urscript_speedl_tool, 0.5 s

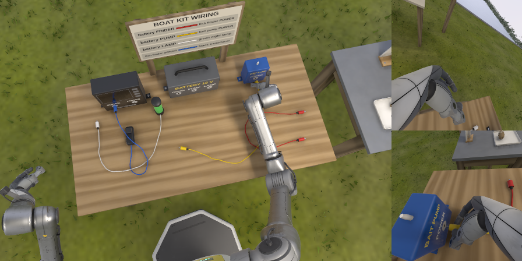R 283 1218 549, -49 69 53, 85 50 14, 2, tips 17 37 121, 20 61 123, 7 49 68, -11 47 60. L -571 1019 137, 22 50 84, 86 -50 7, 16, tips 16 -28 122, 18 -73 124, 7 -47 80, -11 -43 72. Base. Camera 1257, 0 97 26, 100 0 0

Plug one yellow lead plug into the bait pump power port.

speedl(in_tool([0.018, -0.002, 0.012, 0.00, 0.00, 0.00]), a=5) # right
rq_move(254) # right
set_thumb([0.000, 0.000, 0.000]) # right
set_index([0.000, 0.000, 0.000]) # right
set_middle([0.000, 0.000, 0.000]) # right
set_ring([0.000, 0.000, 0.000]) # right
speedl(in_tool([0.000, 0.000, 0.000, 0.00, 0.00, 0.00]), a=5) # left
rq_move(216) # left
set_thumb([0.000, 0.000, 0.000]) # left
set_index([0.000, 0.000, 0.000]) # left
set_middle([0.000, 0.000, 0.000]) # left
set_ring([0.000, 0.000, 0.000]) # left
set_base([0.000, 0.000, 0.000])
